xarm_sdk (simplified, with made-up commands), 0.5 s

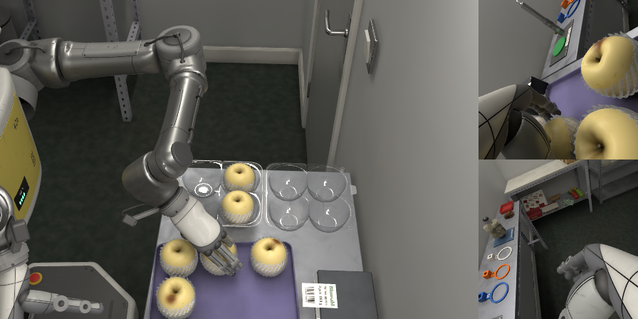R 356 -473 272, 76 -13 -64, -45 -82 -36, 104, tips 9 -10 133, 25 112 135, 7 113 135, -11 113 131. L 550 -163 56, 33 23 -92, -66 75 -5, 91, tips 10 3 134, 26 -105 136, 7 -105 136, -10 -43 71. Base. Camera 580 -837 1023, 2 70 -71, 100 -2 0
right.set_servo_cartesian([355.5, -472.9, 272.2, -150.8, -42.7, -49.5])
right.set_gripper_position(850)
right.move_thumb(8.8, -10.0, 133.1)
right.move_index(24.9, 112.2, 134.9)
right.move_middle(6.5, 112.7, 135.3)
right.move_ring(-11.4, 113.1, 131.3)
left.set_servo_cartesian([549.9, -163.0, 55.6, -176.9, 23.2, -137.4])
left.set_gripper_position(748)
left.move_thumb(9.9, 2.7, 133.8)
left.move_index(25.8, -104.9, 135.6)
left.move_middle(7.0, -104.6, 135.5)
left.move_ring(-10.5, -43.3, 71.2)
base.move(0.0, 0.0, 0.0)

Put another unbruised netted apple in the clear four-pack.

right.set_servo_cartesian([355.4, -472.9, 272.2, -150.8, -42.7, -49.5])
left.set_servo_cartesian([549.8, -163.1, 47.6, -176.8, 23.2, -137.4])
left.set_gripper_position(663)
left.move_thumb(10.9, -3.9, 133.8)
left.move_index(25.8, -98.3, 135.6)
left.move_middle(7.0, -98.1, 135.5)
left.move_ring(-10.5, -43.5, 71.0)
base.move(0.1, 0.1, 0.0)
